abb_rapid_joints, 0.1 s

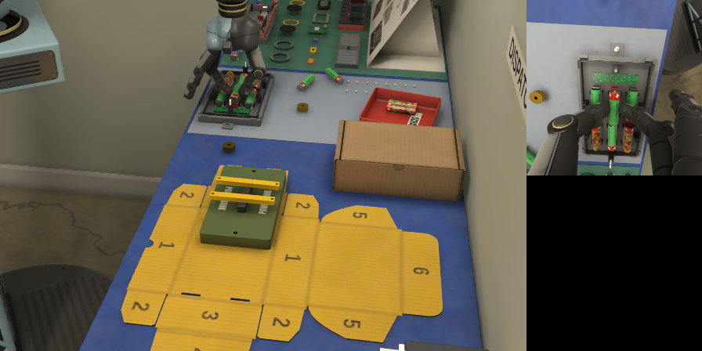R joints 43 48 49 129 -71 37 -86, 550 -17 866, 1 -1 -100, -84 55 -1, 11, tips 0 -18 175, 30 100 175, 0 16 177, -30 100 175. Torso joints 552. Base. Camera 18 -1348 1610, 34 75 -57, 91 -41 0
MoveAbsJ [43.1,48.4,49.2,129.2,-71.0,37.5,-85.9], vmax, fine, tool0;
g_MoveTo 10.9;
Set_thumb [0.0,-18.2,175.2];
Set_index [30.3,99.5,174.9];
Set_middle [0.0,16.0,177.2];
Set_ring [-30.3,99.8,174.6];
Set_torso [551.9];
Set_base [0.0,0.0,0.0];

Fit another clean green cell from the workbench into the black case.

MoveAbsJ [43.2,48.3,49.2,129.3,-71.0,37.5,-85.9], vmax, fine, tool0;
g_MoveTo 11.3;
Set_thumb [0.0,-19.1,175.2];
Set_index [30.3,99.3,175.0];
Set_middle [0.0,17.0,177.2];
Set_ring [-30.3,99.6,174.8];
